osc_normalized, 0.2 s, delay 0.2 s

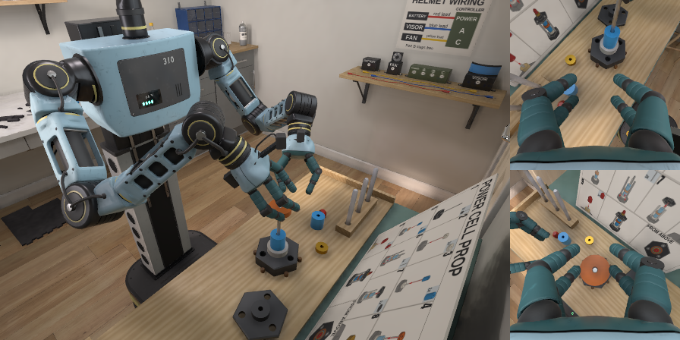R 574 -45 184, 51 41 -76, 63 -78 0, 40, tips 19 -28 131, 19 28 131, -19 29 131, -19 -29 131. L 521 83 115, 38 -58 -72, -84 -55 0, 49, tips 19 33 131, 19 -33 131, -19 -33 131, -19 33 131. Base. Camera 814 -416 553, -54 63 -56, 76 65 -1

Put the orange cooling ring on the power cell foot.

[0.002, -0.001, -0.121, 0.000, 0.000, 0.000, 0.29, 0.000, 0.000, 0.000, 0.000, 0.000, 0.000, 0.000, 0.000, 0.000, 0.000, 0.000, 0.000, 0.000, 0.000, 0.000, 0.000, 0.000, 0.000, 0.11, 0.000, 0.000, 0.000, 0.000, 0.000, 0.000, 0.000, 0.000, 0.000, 0.000, 0.000, 0.000, 0.000, 0.000, 0.000]
